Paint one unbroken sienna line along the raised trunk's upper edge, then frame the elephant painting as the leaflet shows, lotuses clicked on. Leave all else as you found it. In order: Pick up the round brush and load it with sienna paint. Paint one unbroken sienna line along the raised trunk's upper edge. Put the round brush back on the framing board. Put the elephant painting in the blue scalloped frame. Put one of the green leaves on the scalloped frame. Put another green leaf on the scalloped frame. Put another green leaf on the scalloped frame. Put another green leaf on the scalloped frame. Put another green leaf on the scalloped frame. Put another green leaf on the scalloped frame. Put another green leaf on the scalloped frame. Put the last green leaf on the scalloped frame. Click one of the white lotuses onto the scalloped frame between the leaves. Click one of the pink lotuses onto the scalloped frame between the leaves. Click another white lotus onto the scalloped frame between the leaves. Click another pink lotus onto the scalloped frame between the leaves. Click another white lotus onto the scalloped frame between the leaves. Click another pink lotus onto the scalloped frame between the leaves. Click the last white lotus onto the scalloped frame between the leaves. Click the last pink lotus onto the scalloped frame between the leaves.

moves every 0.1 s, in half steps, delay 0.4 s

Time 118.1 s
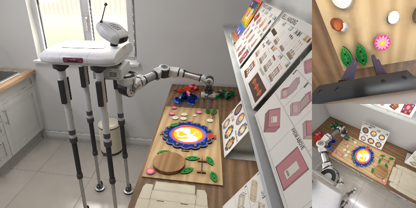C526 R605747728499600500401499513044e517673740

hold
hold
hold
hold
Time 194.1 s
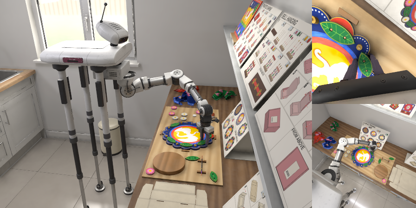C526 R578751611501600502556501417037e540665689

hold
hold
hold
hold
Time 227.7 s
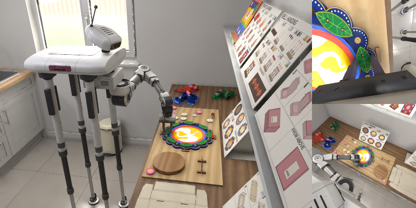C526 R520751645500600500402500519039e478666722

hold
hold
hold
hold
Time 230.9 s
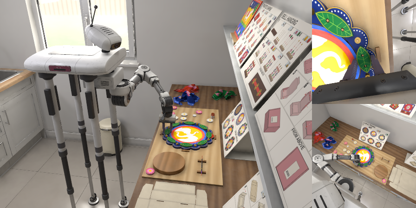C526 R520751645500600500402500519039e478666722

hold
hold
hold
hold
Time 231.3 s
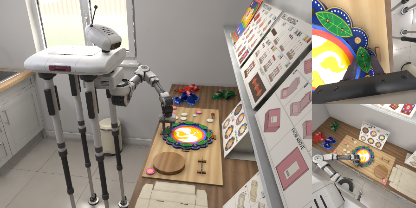C526 R520751645500600500402500519039e478666722

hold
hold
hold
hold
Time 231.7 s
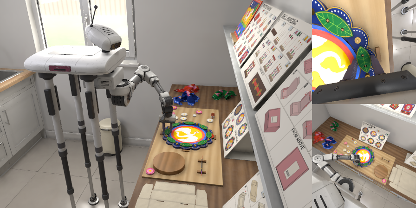C526 R520751645500600500402500519039e478666722

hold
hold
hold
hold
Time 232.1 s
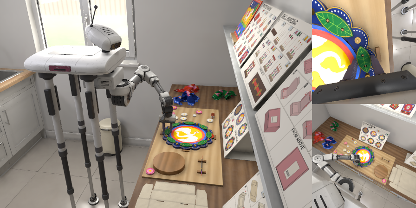C526 R520751645500600500402500519039e478666722

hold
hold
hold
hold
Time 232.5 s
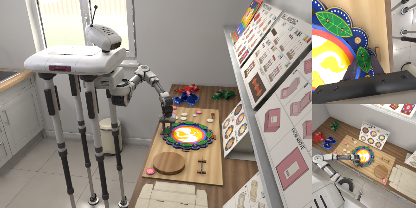C526 R520751645500600500402500519039e478666722

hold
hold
R500502500499502501510
hold
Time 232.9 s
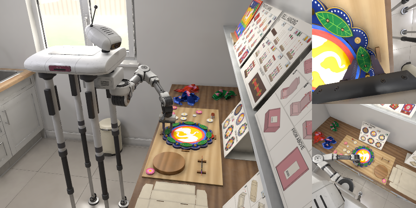C526 R520751645500600500402500519039e478666722

R500502500500500500500
hold
hold
R500486503
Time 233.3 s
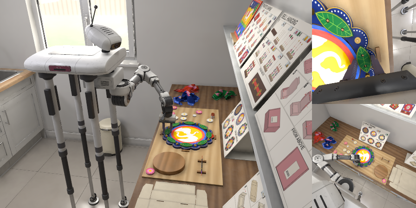C526 R520751645499600499402499519039e478666722

R503470506500500500513
R515460527
R528458553e456472509
R542470579e450482512
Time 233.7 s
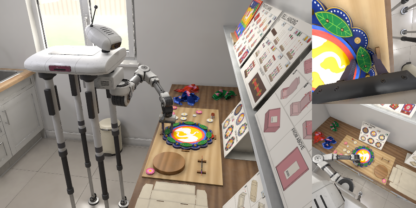C526 R520751645499600499402500519049e478666722

R549486592e453492512
R553498599
R554502600
R554500600
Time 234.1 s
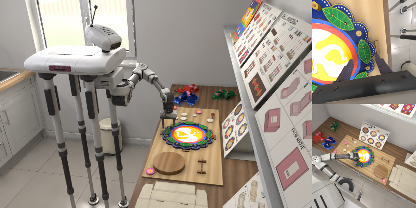C526 R523744650499600499402499519062e473662723

R553500599e486506505
R551500600e496502501
R551500600
R553502599503500500500
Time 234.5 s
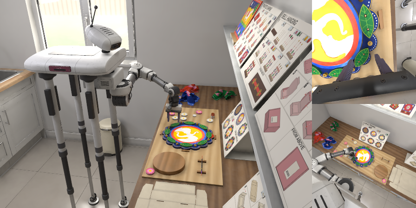C526 R535742672499600499402499519062e464663726

R553502599e516514499
R549508589e520514498
R541516577e520516498
R531524556501500499500
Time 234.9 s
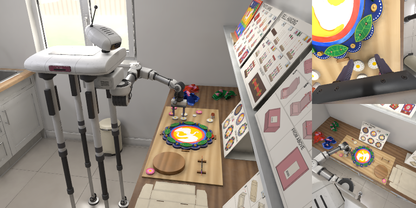C526 R544742689499600499402499519062e463664726

R522528540
R512522522
R505510509
hold
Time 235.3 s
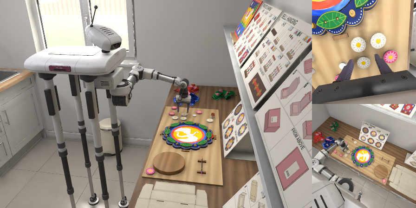C526 R554744707498600499402498519062e467668726

R500500500
hold
hold
hold
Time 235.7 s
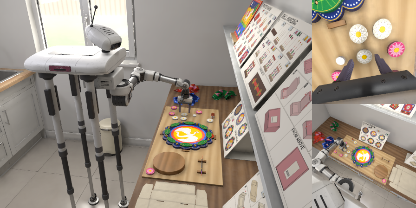C526 R557748713499600500402499519062e469671725

hold
hold
hold
hold
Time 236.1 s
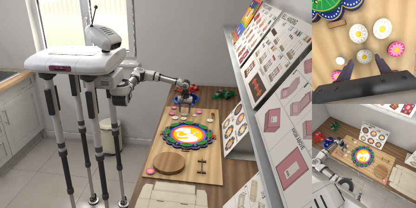C526 R557748713499600500402499519062e469671726

hold
hold
hold
hold
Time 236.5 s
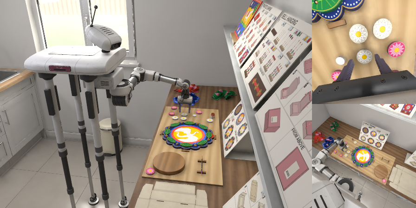C526 R557748713499600500402499519062e469671726

hold
hold
hold
hold
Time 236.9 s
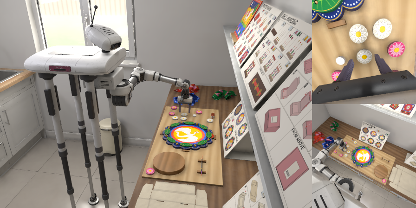C526 R557748713499600500402499519062e469671726

R500512500
R500524500
R500532497500498500500
R501528499
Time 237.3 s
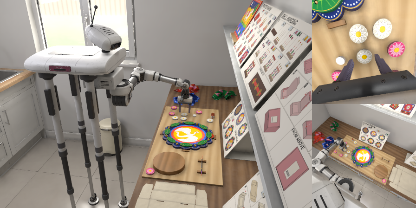C526 R557748713499600500402499519062e469671726

R500518500
hold
hold
R500500500500500500460
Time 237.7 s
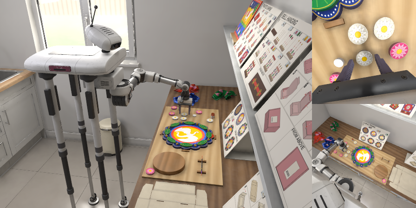C526 R557752713499600500402499519062e470674726

R500500500500500500460
R500500500500500500460
R500500500500500500460
R500500500500500500490
